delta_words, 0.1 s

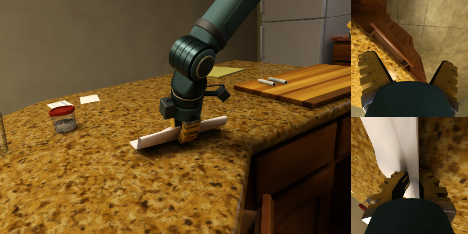R -9 248 585, -17 91 37, 39 41 -83, 2. L 242 43 266, 0 100 0, 44 0 -90, 87. Camera 276, -3 33 94, 99 10 0

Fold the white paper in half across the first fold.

R right 2 down 5 near 5 tipnear 10 tipright 5 open 40 L right 0 open 1
